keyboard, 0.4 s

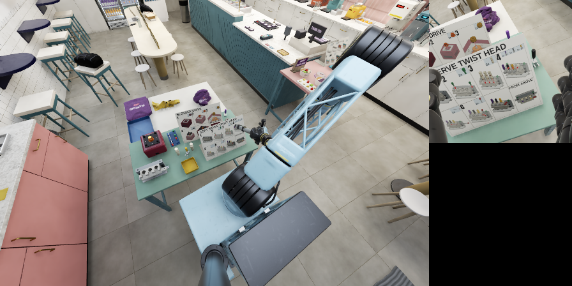R 242 787 645, -29 48 83, 94 30 15, 152, tips 0 -92 176, 30 90 178, 0 90 178, -30 90 178. Base. Camera 1166, 0 84 55, 100 0 0

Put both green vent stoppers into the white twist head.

B 81 0 0.2
